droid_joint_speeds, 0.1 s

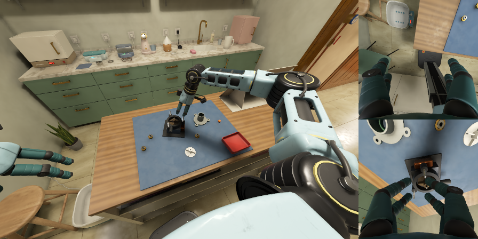R joints 98 60 -103 93 -83 69 73, 541 -279 145, 18 19 -97, -75 66 -1, 25, tips 19 -21 131, 19 21 131, -19 21 131, -19 -21 131. L joints 130 63 -104 126 -63 98 -27, 352 213 296, 0 0 -100, 0 -100 0, 112, tips 19 66 131, 19 -66 131, -19 -66 131, -19 66 131. Torso joints 744. Base. Head -28 47. Camera 124 -38 585, 60 -33 -73, -47 -88 0

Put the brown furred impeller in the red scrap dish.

[-0.07, -0.27, 0.05, -0.08, -0.01, -0.09, 0.19, 0.77, 0.000, 0.000, 0.000, 0.000, 0.000, 0.000, 0.000, 0.000, 0.000, 0.000, 0.000, 0.000, 0.00, 0.00, 0.00, 0.00, 0.00, 0.00, 0.00, 0.00, 0.000, 0.000, 0.000, 0.000, 0.000, 0.000, 0.000, 0.000, 0.000, 0.000, 0.000, 0.000, 0.000, 0.000, 0.000, 0.00, 0.00, 0.00]
